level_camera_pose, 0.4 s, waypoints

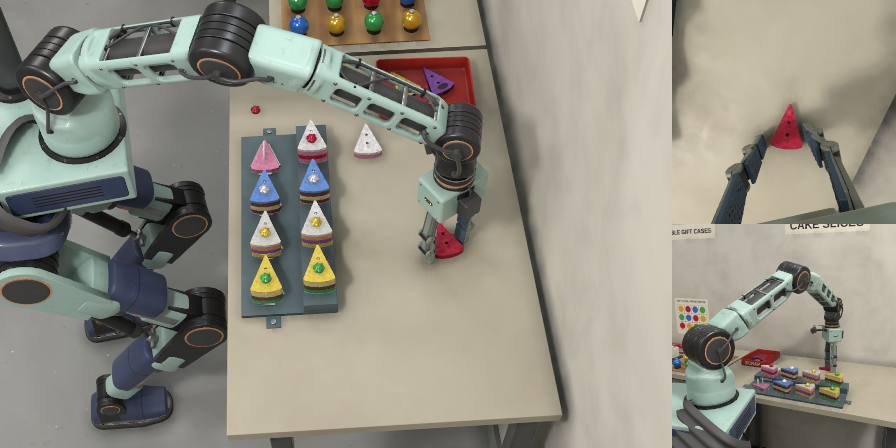R 159 1341 902, 0 100 0, 81 0 59, 61. Base. Camera 1365, -1 82 57, 100 2 0
R540835476500600500581500559061 B500500500

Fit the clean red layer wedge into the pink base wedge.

R540835476500600500581500559043
